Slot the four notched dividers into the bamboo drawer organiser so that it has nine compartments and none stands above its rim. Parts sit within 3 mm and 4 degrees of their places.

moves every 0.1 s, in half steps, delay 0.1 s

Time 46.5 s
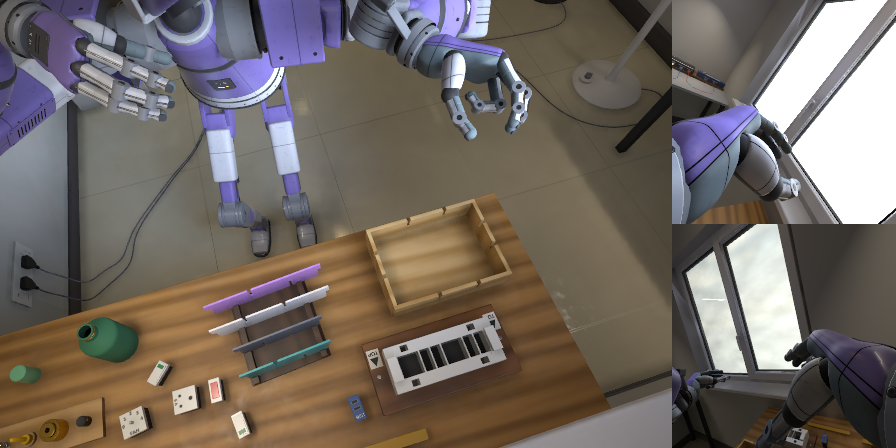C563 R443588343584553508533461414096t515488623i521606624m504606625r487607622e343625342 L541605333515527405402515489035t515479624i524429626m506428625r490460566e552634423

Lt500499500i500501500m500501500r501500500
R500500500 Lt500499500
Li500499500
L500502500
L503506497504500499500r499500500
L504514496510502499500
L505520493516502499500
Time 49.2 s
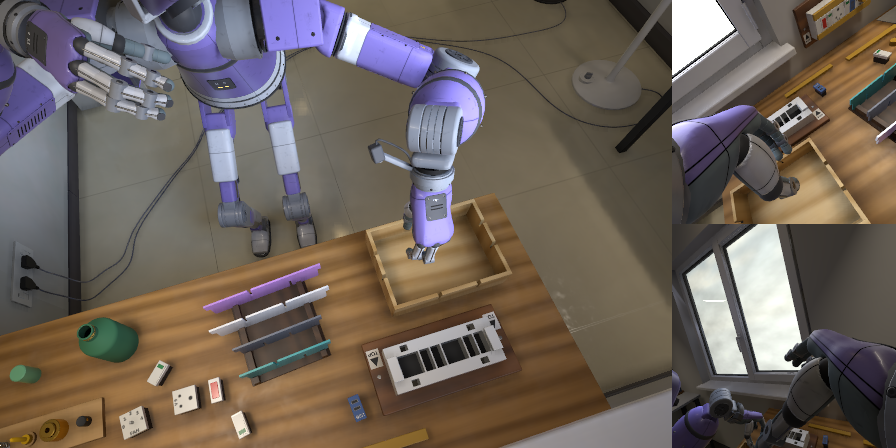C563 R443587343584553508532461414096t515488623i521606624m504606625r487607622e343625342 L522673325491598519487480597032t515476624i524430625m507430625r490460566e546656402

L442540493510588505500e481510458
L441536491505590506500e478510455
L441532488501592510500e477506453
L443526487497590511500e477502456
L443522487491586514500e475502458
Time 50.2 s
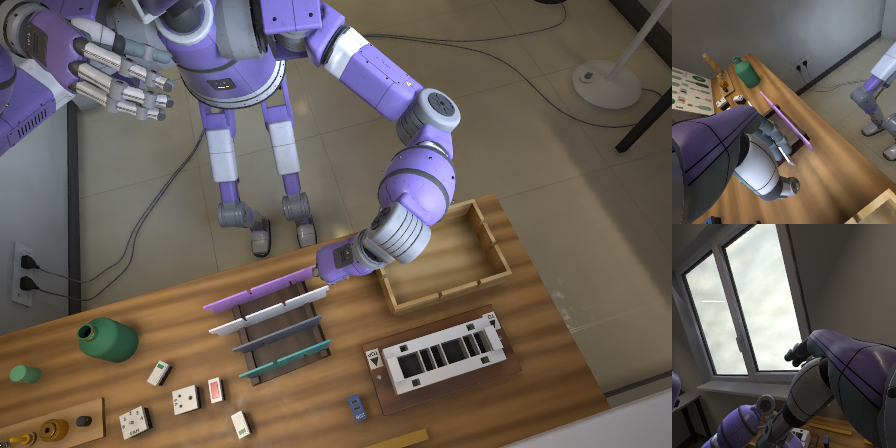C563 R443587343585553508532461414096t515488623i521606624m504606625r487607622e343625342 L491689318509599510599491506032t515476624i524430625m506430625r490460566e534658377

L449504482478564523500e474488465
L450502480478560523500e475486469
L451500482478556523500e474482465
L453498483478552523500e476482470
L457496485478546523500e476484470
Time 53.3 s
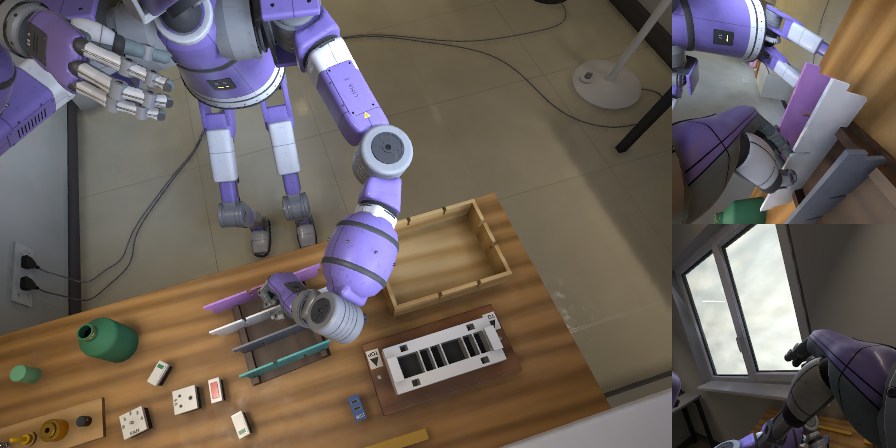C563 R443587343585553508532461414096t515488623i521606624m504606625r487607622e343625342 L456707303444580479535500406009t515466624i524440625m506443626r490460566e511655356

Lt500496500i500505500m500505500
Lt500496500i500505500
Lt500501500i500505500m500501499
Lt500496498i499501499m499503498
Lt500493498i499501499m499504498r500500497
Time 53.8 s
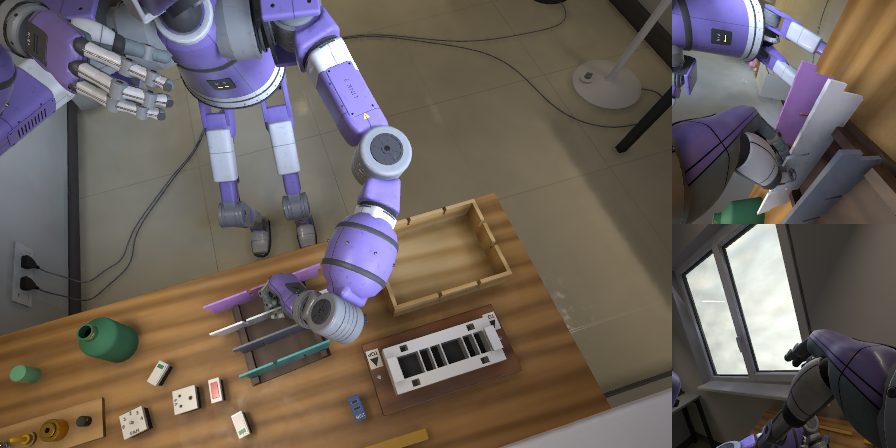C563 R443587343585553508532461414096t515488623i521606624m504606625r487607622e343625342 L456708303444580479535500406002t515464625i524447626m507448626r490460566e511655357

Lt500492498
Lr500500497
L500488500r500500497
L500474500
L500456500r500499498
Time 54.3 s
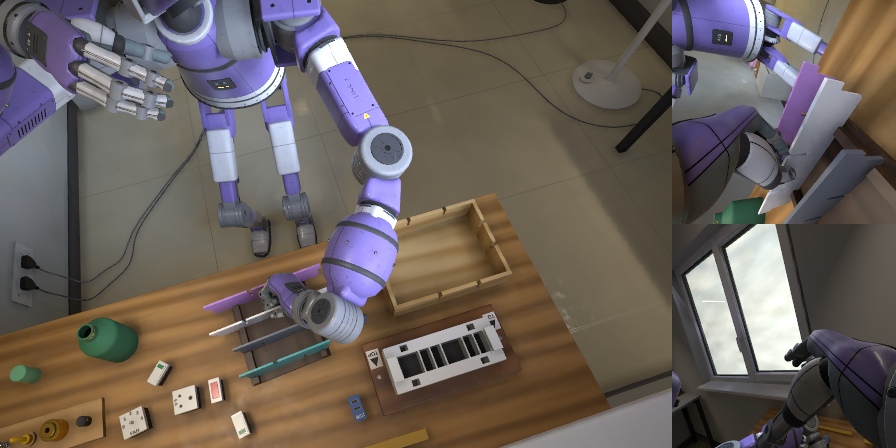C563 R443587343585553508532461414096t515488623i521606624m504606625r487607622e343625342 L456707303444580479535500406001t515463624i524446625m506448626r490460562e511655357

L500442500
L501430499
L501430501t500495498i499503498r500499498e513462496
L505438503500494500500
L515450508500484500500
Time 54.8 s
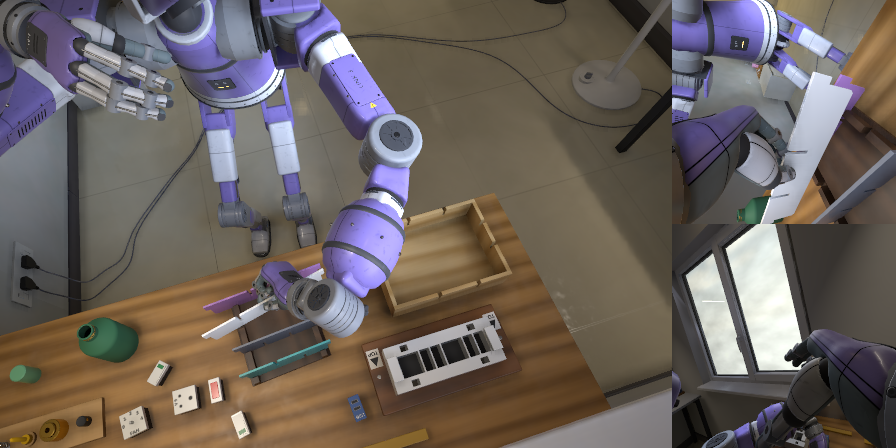C563 R443587343585553508532461414096t515488623i521606624m504606625r487607622e343625342 L456690304444580478535499406001t515462624i523446625m506448626r490458559e514648356

L530470516501468501500
L545486524501452501500
L558496531501440501500
L565498536501430501500e595490609
L566500538500426503500e586482619
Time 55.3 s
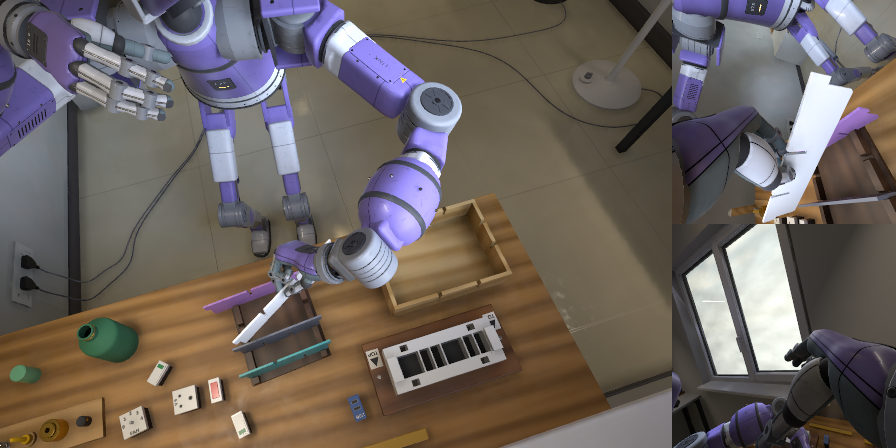C563 R443587343585553508532461414096t515488623i521606624m504606625r487607622e343625342 L468685309457580458570500428001t515463624i523446625m506448626r490458558e532646371

L567500536500424503500e570478620
L566500535501424501500
L565500533501426501500i500502500
L566500532500426503500
L566500529500426503500
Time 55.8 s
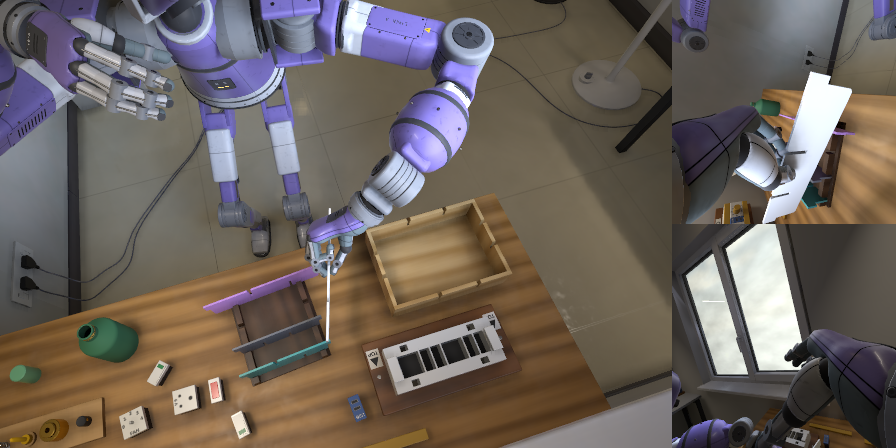C563 R443587343585553508532461414096t515488623i521606624m504606625r487607622e343625342 L487685317494580440600501492001t515462624i524445625m506448626r490458558e549640402

L567500526500424503500
L570500524500424503500
L571500519500426503500
L574498514499424501500
L574498511499422501500
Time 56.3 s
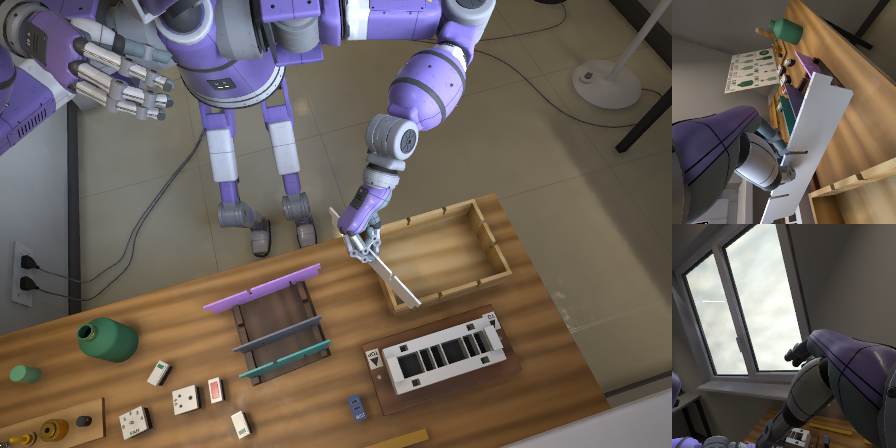C563 R443587343585553508532461414096t515488623i521606624m504606625r487607622e343625342 L508685324533580450582503558001t515463624i524446625m506448626r490458558e552635422

L574498511499424501500
L574500514500424500500
L573500518500424500500
L568500528499424499500
L563500537499424499500
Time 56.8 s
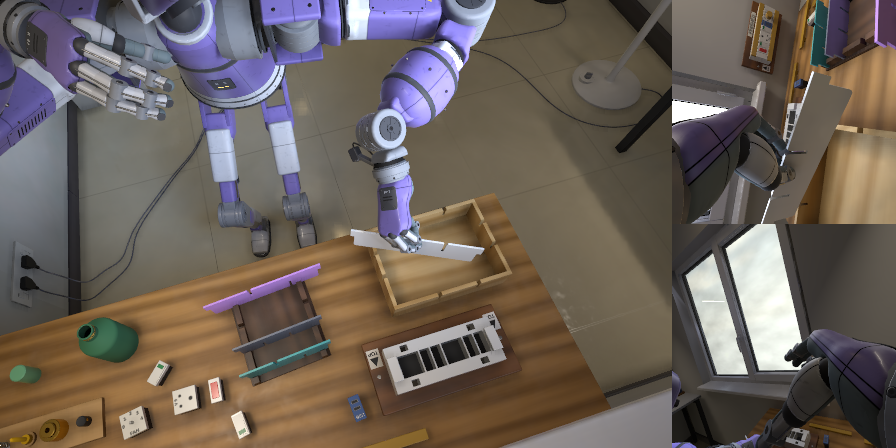C563 R443587343585553508532461414096t515488623i521606624m504606625r487607622e343625342 L529685330557580482524504597001t515463624i524446625m506448626r490458558e552635422

L550506541500434500500
L540512539501444499500
L528520526501460499500
L516528512501476499500
L508526506
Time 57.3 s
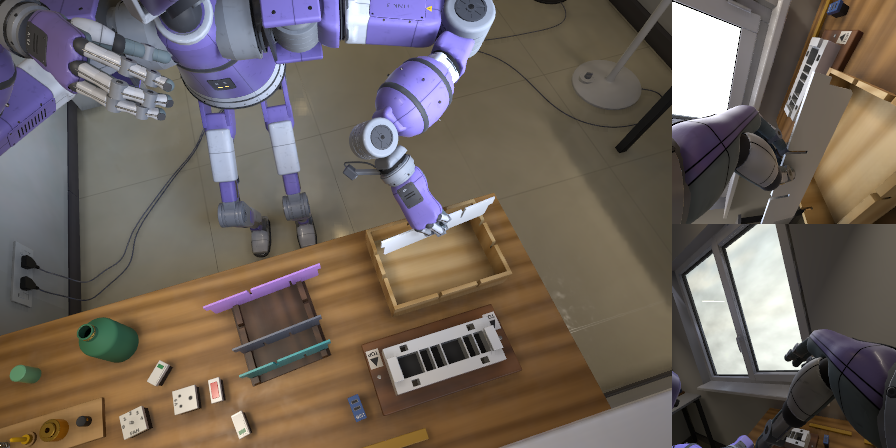C563 R443587343585553508532461414096t515488623i521606624m504606625r487607622e343625342 L540688340559580511475505597001t515463624i524446625m506448626r490458558e552637417

L501520501t499495499
L500510500
hold
L500500500
hold
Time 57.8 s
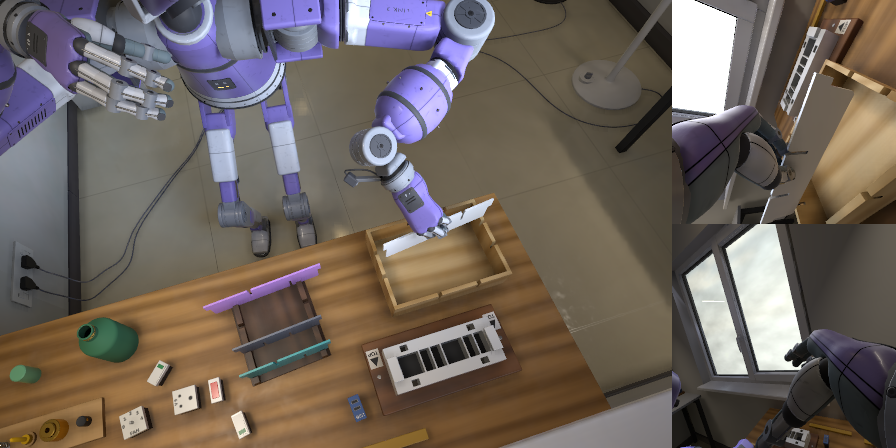C563 R443587343585553508532461414096t515488623i521606624m504606625r487607622e343625342 L540692341559580513473505596001t515463624i524446625m506448626r490458558e552639416

hold
L497502500503504500500
L494502500506510500500
L494502500507512499500
L494502500507512499500
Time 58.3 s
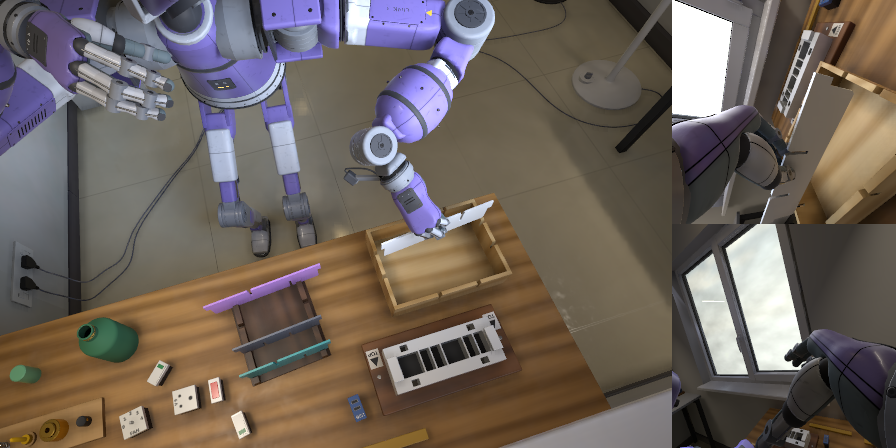C563 R443587343585553508532461414096t515488623i521606624m504606625r487607622e343625342 L540692341559579512477502597001t515463624i524446625m506448626r490458558e552639416

L493504498507512499500
L493504498507512499500
L494506500
L499506501
L500508500
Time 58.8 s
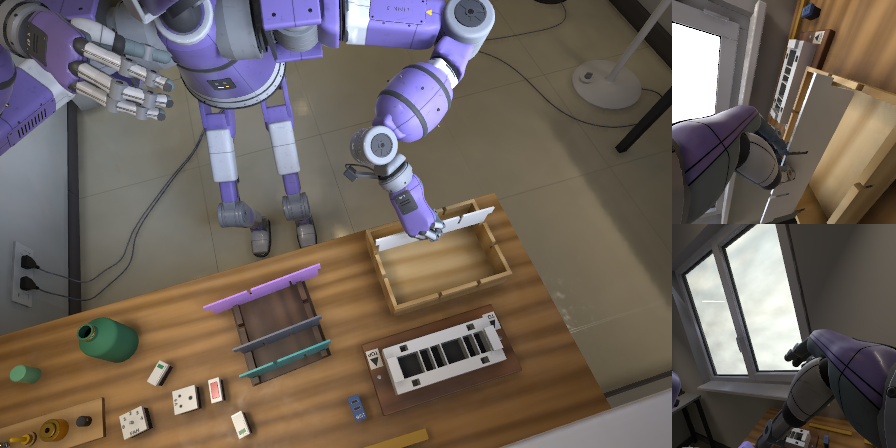C563 R443587343585553508532461414096t515488623i521606624m504606625r487607622e343625342 L538693340561578511486497599001t515463624i524446625m506448626r490458558e552638417

L500510500
L500512500
L500512500
L500512500
L500512500
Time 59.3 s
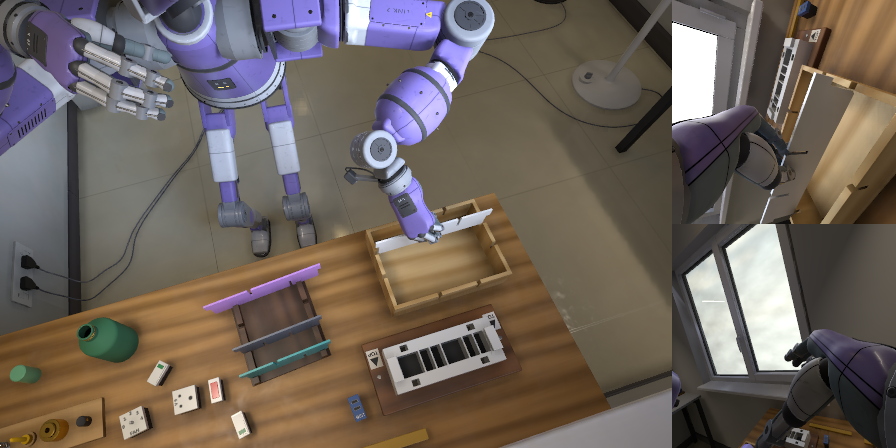C563 R443587343585553508532461414096t515488623i521606624m504606625r487607622e343625342 L538696340561578511486497599001t515463624i524446625m506448626r490458558e552639416

L500510500
L500510500
L500512500
L500512500
L500512500
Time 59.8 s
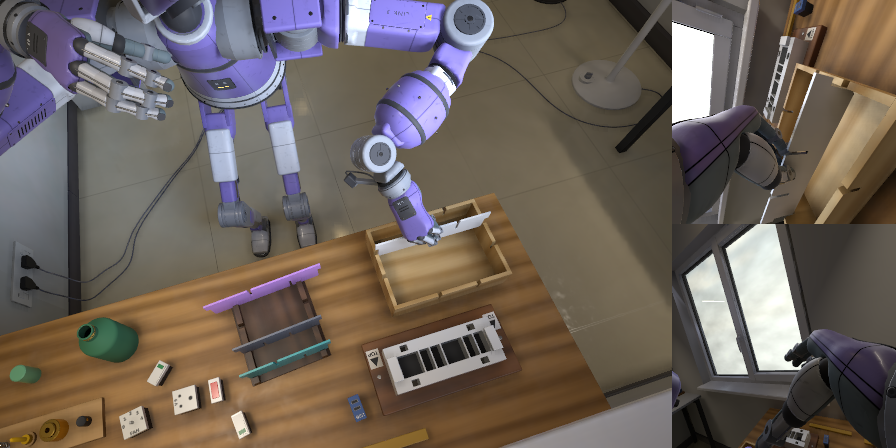C563 R443587343585553508532461414096t515488623i521606624m504606625r487607622e343625342 L538699340561578511485497599001t515463624i524446625m506448626r490458558e552640416

L500510500
L500510500
L499512501
L499512501
L500510500
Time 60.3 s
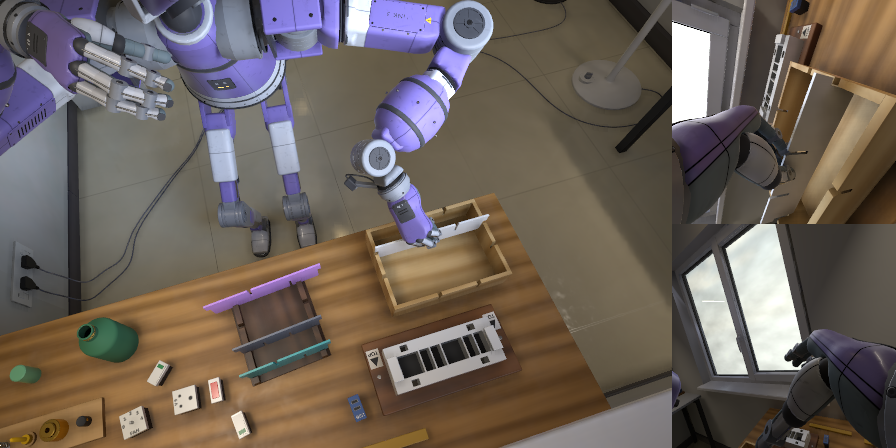C563 R443587343585553508532461414096t515488623i521606624m504606625r487607622e343625342 L538702341561578511485497599001t515463624i524446625m506448626r490458558e552641415

L501510499
L500512500
L500512500
L500512500
L500512500
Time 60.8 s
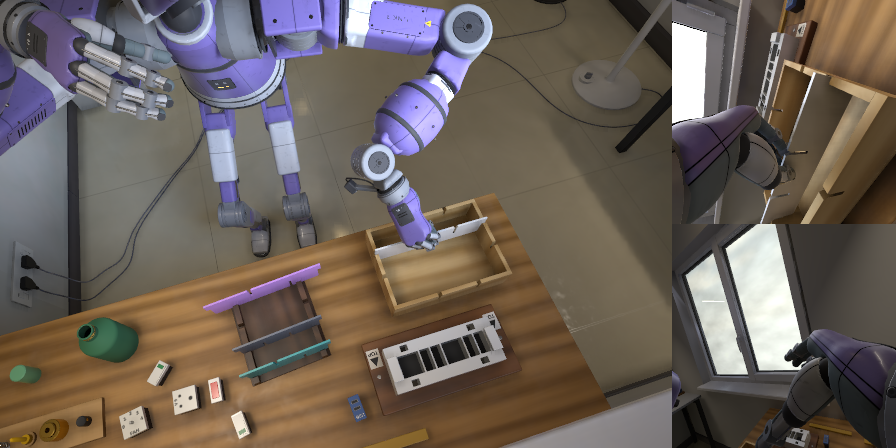C563 R443587343585553508532461414096t515488623i521606624m504606625r487607622e343625342 L538705340561578511485497599001t515463624i524446625m506448626r490458558e551642415

L500510500
L500510500
L500510500
L500512500
L500510500
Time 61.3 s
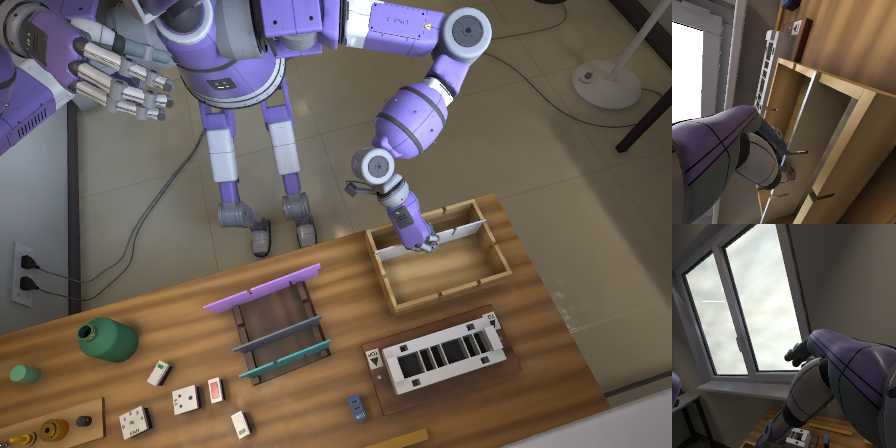C563 R443587343585553508532461414096t515488623i521606624m504606625r487607622e343625342 L538708340561578511485497599001t515463624i524446625m506448626r490458558e551643414

L500506500
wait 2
Lt499496499m500502499
Lt500499500i500501500m500501500
Lt500501500i500499500m500499500
Lt500501500i500498500m500498500
Lt500502500i500497500m500498500
Lt500503500i500497500m500497500
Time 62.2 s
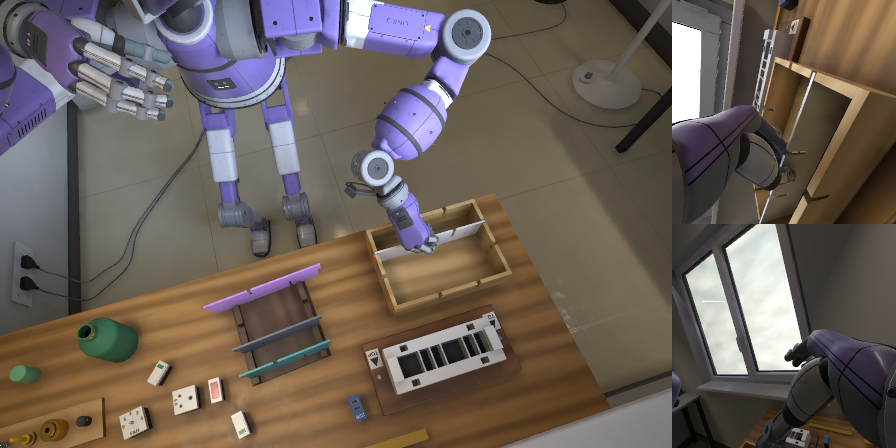C563 R443587343585553508532461414096t515488623i521606624m504606625r487607622e343625342 L538710340561578511485497599004t514464625i524444625m506446626r490458558e551644414

Lt500506500i500494500m500492500r500501502
Lt501511500i500489500m500486500r500501504
Lt501510500i500489500m500486500r500501505
Li500492500r500501505
hold
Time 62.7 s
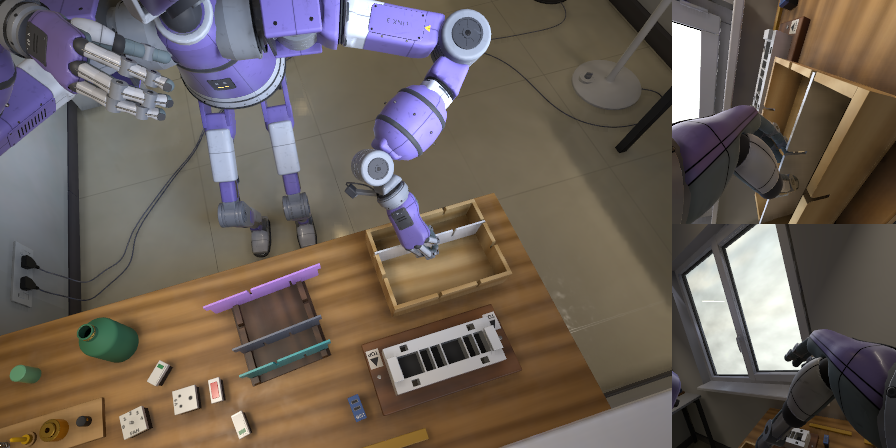C563 R443587343585553508532461414096t515488623i521606624m504606625r487607622e343625342 L538710340561578511485497599028t515475625i524432625m506431626r490459563e551644414

hold
Lr500500501
hold
L500498500
L500494500m500500499
L500484500
L500468500
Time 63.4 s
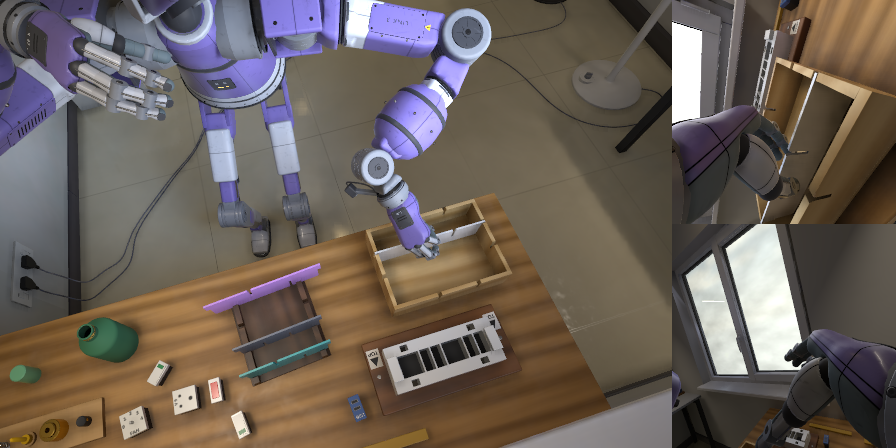C563 R443587343585553508532461414096t515488623i521606624m504606625r487607622e343625342 L538709340561578511485497599032t515477625i524430625m506429625r490460566e551644414

L499452499
L496444498501500501500
L492446494500500506500
L477456480497498511500
L461470465496496517500
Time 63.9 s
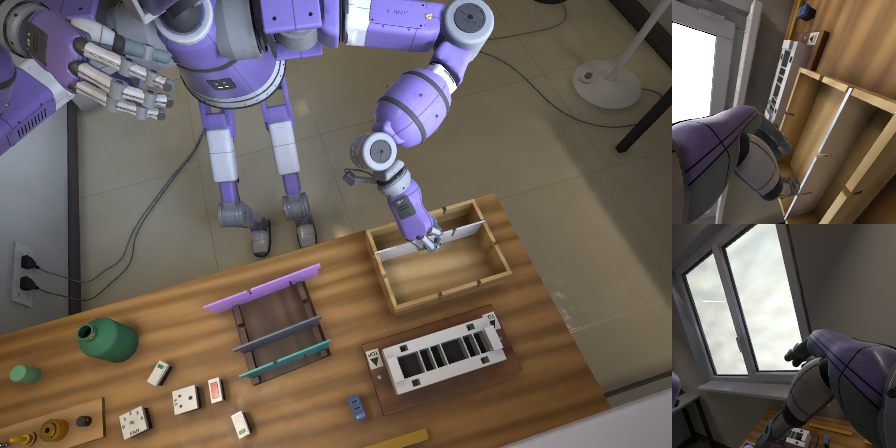C563 R443587343585553508532461414096t515488623i521606624m504606625r487607622e343625342 L537696339559580511485497599032t515477625i524430625m506429625r490460566e552640416

L442484447494496527500
L426494435491494535500e485514433
L416498427488494538500
L411496424488494540500
L412498426489494539500
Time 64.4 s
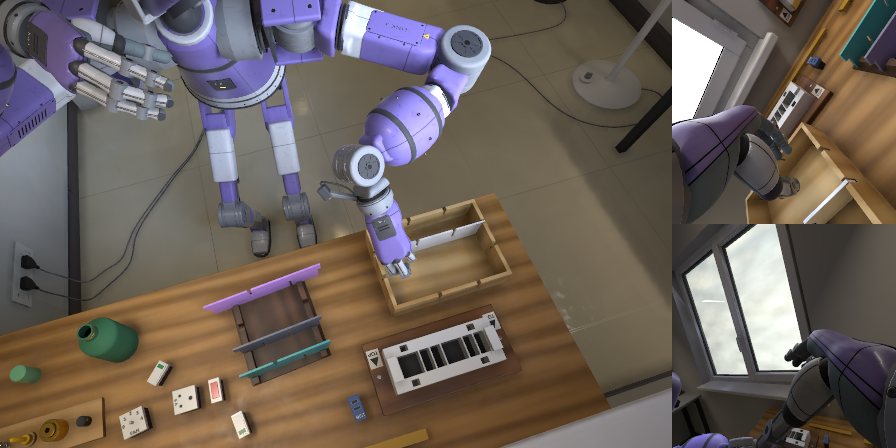C563 R443587343585553508532461414096t515488623i521606624m504606625r487607622e343625342 L517693323533594507481500598032t515477625i524430625m506429625r490460566e549643401

L409498423488494540500
L411500424485494540500
L411500424485492540500
L411500424485492540500e462528448
L411502424484494539500e460528452
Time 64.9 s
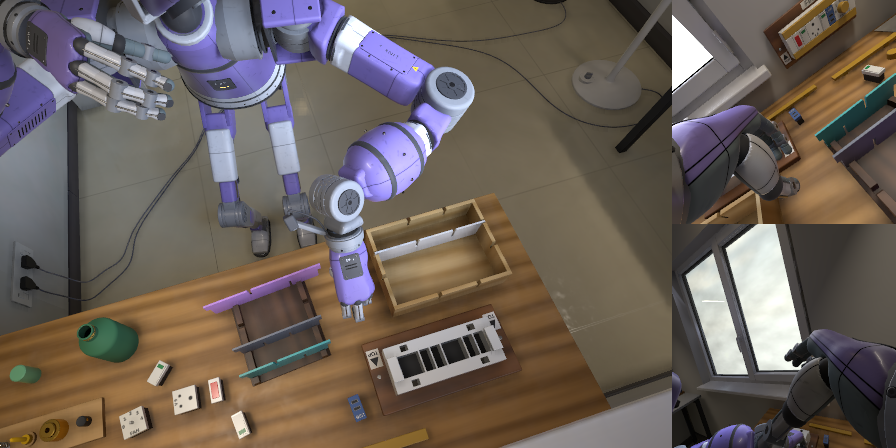C563 R443587343585553508532461414096t515488623i521606624m504606625r487607622e343625342 L491693302496600496474503596032t515477625i524430625m506429625r490460566e540651384

L412502426482494537500e457530455
L416504430482494537500e457534461
L425510438484494533500
L443518452487494525500
L463526468491496516500
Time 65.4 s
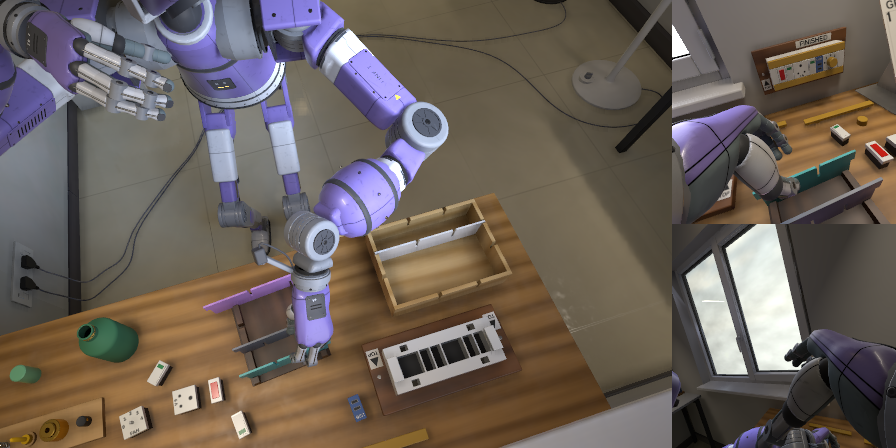C563 R443587343585553508532461414096t515488623i521606624m504606625r487607622e343625342 L468694283465592482467506594032t515477625i524430625m506429625r490460566e529659372

L482530483494498508500
L492526494
L499516499
L501510501
hold
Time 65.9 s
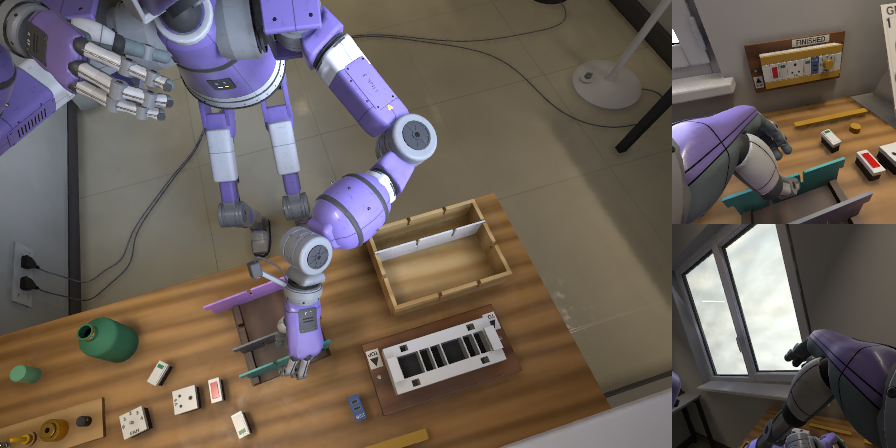C563 R443587343585553508532461414096t515488623i521606624m504606625r487607622e343625342 L464700279460589478465507594032t515477625i524430625m506429625r490460566e524665371

L500500500
hold
Lt500496500i500503500m500503500
L500504500504500502500t500494500i500505500m500504500
L499512499508500503500t500494500m500504500
L500520497508500503500t500495500i500505500m500504500
L500526500505500503500t500495500i500505500m500504500
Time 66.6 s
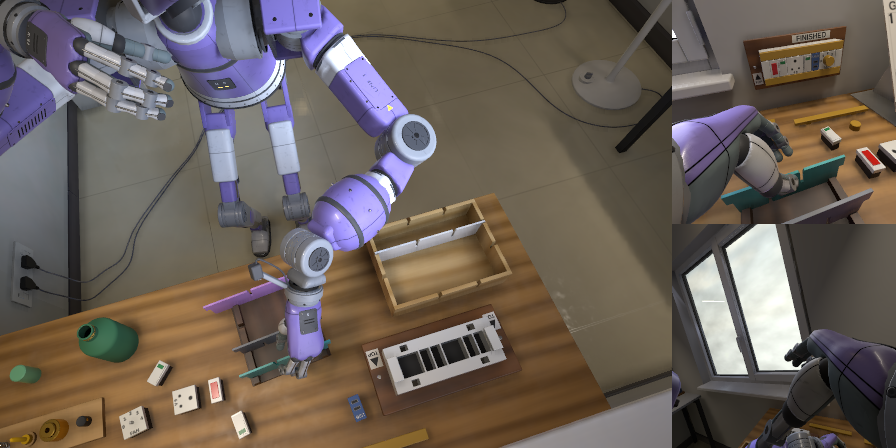C563 R443587343585553508532461414096t515488623i521606624m504606625r487607622e343625342 L464701279459589481465504594023t515472625i524434625m506433625r490460566e523665370

L500528500504500502500t500495500i500505500m500504500
L500528500t500495500i500505500m500504500
L500522500t500495500i500505500m500504500e499504501
L500514500t500495500i500505500m500504500
L500506500t500495500i500505500m500504500
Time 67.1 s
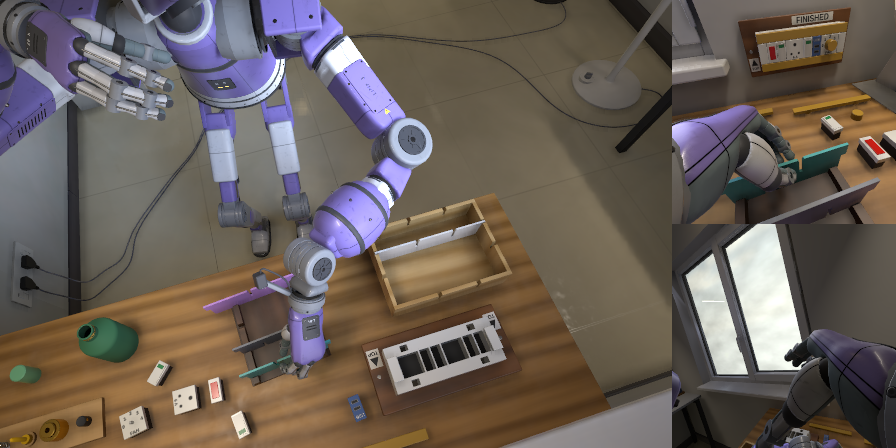C563 R443587343585553508532461414096t515488623i521606624m504606625r487607622e343625342 L464708279457589484465500594009t515465625i524442625m506439625r490460566e522667371

Lt500495500i500505500m500504500
Lt499499500i500503500m500504501
Li500500499m500504500
Lm500505500
Lt500493498i499504499m500501499
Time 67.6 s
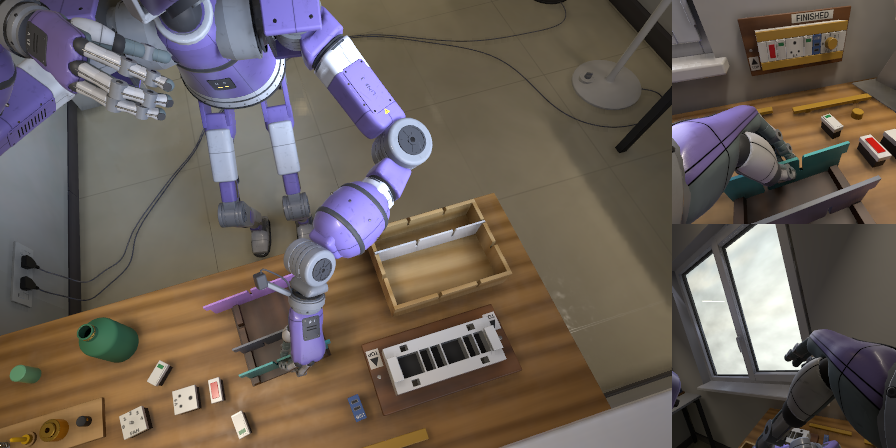C563 R443587343585553508532461414096t515488623i521606624m504606625r487607622e343625342 L464709279457589484465501594002t515462625i524445626m506445626r490460566e522667371

Lt501490497i499506499m500502498r500499498
Lr500500497
L500498500
L500486500r500500497
L499472499r500500497
